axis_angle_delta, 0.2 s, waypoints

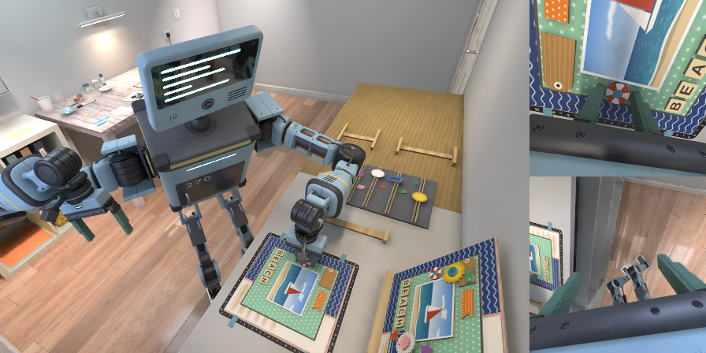R 302 -338 246, 22 13 -97, -48 -85 -22, 110. L 506 150 21, 0 -1 -100, -81 -58 0, 38. Base. Camera 958 -168 819, -71 32 -63, 46 89 -7

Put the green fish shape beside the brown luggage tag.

right position: 0.0 0.0 0.0
left position: 0.0 0.1 1.4
base: 0.0 0.0 0.0
